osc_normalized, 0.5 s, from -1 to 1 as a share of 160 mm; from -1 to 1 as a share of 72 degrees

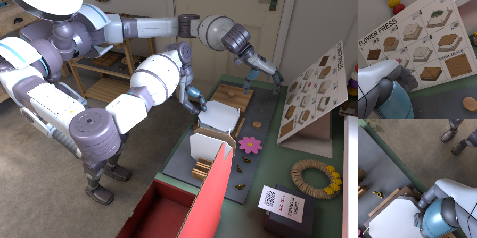R 720 120 86, 80 16 -57, -54 -21 -82, 0, tips 26 69 143, 30 84 155, 5 82 156. L 903 272 118, 2 1 -100, -93 -37 -2, 96, tips 21 0 153, 30 -117 155, 6 -116 155. Base. Camera 1015 -611 740, -38 64 -67, 89 45 -7

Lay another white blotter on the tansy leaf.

[0.001, 0.004, -0.048, 0.000, 0.000, 0.000, 1.00, 0.003, -0.015, 0.010, 0.001, 0.020, 0.005, -0.002, 0.011, 0.007, 0.001, -0.013, 0.001, 0.000, 0.000, 0.000, -0.60, 0.000, -0.010, 0.000, 0.000, 0.006, 0.000, 0.000, 0.000, 0.000, 0.000, 0.000, 0.000]
